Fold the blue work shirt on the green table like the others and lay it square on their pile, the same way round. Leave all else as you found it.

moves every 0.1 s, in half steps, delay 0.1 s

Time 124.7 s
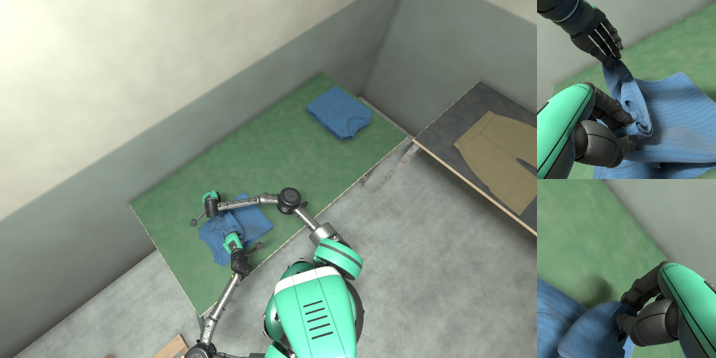C566 R417798348520598504437510577000t514544623i520557625m505556625r488551622l472553609e506765341 L450796309510595530563517424000t515457623i521443626m503445625r487449621l473447609e423766198

B505514500
hold
hold
hold
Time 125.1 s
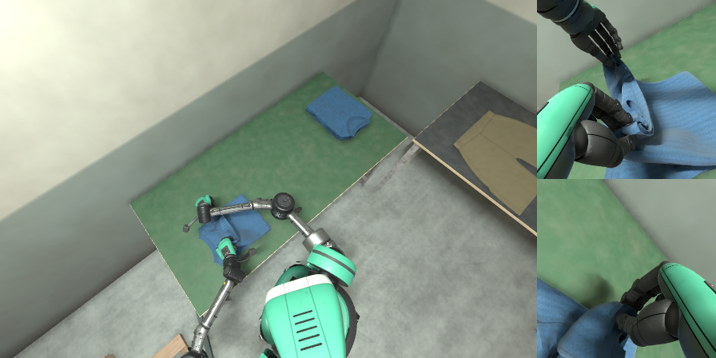C566 R413798345520598504437510577000t514544623i520557625m505556625r488551622l472553609e503765338 L446796306510595530563517424000t515457623i521443626m503445625r487449621l473447609e420766195

R502500500498500500500
R498500498
hold
hold
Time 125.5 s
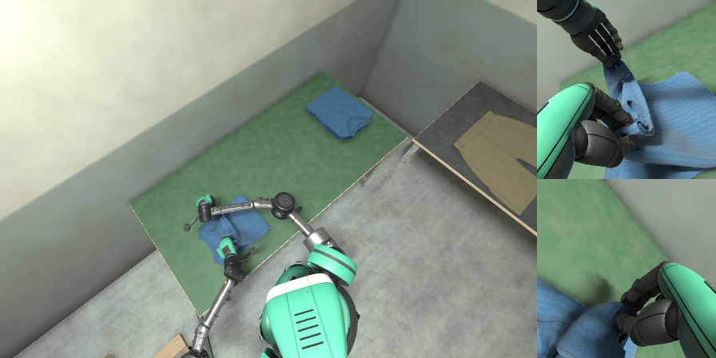C566 R414798345520598503437511577000t514544623i520557625m505556625r488551622l472553609e503765338 L446796306509595530563517424000t515457623i521443626m503445625r487449621l473447609e420766196

hold
hold
R506492503502500500500 L506492503
R513486509504500501500 L513486509502500498500
